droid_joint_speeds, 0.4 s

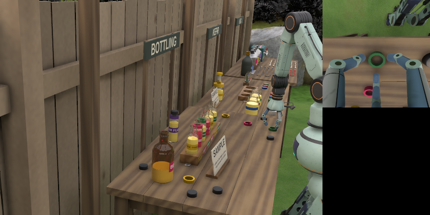R joints 51 33 131 19 13 -129, 213 -288 35, 0 0 -100, 50 86 0, 58, tips 0 -37 147, 32 18 147, -32 18 147. Torso joints 307. Base. Camera 153 1870 743, 31 -90 -30, -94 -34 4

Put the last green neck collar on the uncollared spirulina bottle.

[-0.01, 0.12, -0.01, 0.19, -0.10, -0.19, 0.59, 0.000, 0.000, 0.000, 0.000, 0.000, 0.000, 0.000, 0.000, 0.000, 0.000, 0.000, 0.000, 0.000]
